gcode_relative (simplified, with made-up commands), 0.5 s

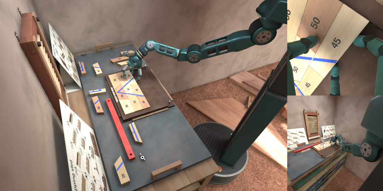R 680 296 63, 16 24 -96, -53 -80 -29, 73, tips 0 -44 153, 39 22 152, -39 22 153. Base. Camera 87 1047 872, 38 -58 -72, -83 -55 1

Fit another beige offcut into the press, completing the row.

G91 G1 X-2.7 Y-5.8 Z4.7 A0.0 B0.0 C0.0 S70.6
M100 (index) -1.8 -0.9 0.8
M100 (middle) 0.2 -0.6 -1.0
